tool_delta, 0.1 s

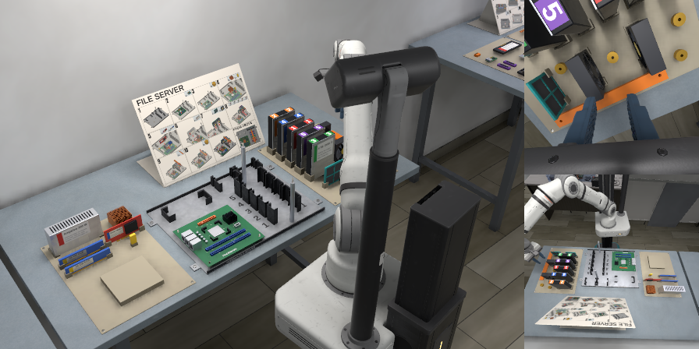R 251 1045 1770, -1 100 0, -28 0 96, 34. Base. Camera 1208, -1 59 80, 100 1 0

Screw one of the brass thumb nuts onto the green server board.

R518504545500500529500 B500500500
